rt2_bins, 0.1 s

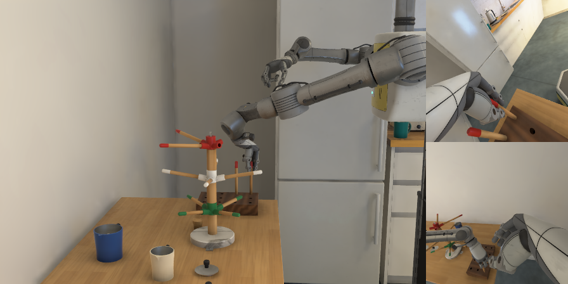R 465 -400 488, 5 64 -77, 100 -9 -1, 30, tips 15 28 134, 25 73 136, 7 74 135, -11 43 72. L 560 -246 147, 0 0 -100, 50 86 0, 4, tips 16 -38 135, 26 -58 136, 7 -58 136, -11 -43 71. Base. Camera 509 1682 647, 10 -98 -19, -99 -10 -2

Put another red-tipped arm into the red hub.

0 128 128 128 128 128 128 181 128 128 128 128 128 128 128 128 128 128 128 128 128 128 128 128 128 128 255 128 123 126 127 129 127 128 130 127 128 128 126 128 128 128
